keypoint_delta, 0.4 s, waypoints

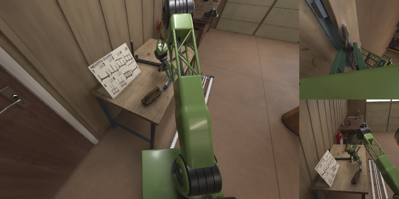R 204 711 821, 44 77 -46, 70 -62 -36, 22. Base. Camera 1488, 0 78 62, 100 0 0

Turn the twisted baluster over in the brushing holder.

R524483488458517521434554533 B500500500
